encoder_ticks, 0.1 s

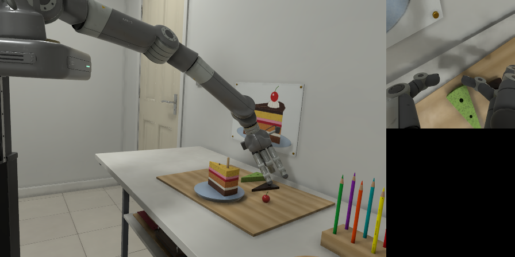R joints -42 93 -38 43 34 29 106, 822 352 50, 50 5 -87, -8 -99 -10, 45, tips 0 -35 158, 30 123 159, 0 33 160, -30 126 156. Torso joints 941. Base. Camera 403 -747 365, 8 99 -15, 100 -8 6
1567,3107,1620,2535,2432,2378,3254,45,0,-35,158,30,123,159,0,33,160,-30,126,156,941,0,0,2048

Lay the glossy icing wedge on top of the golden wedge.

1593,3060,1675,2571,2422,2388,3150,46,0,-35,158,30,125,157,0,33,160,-30,125,156,941,0,0,2048
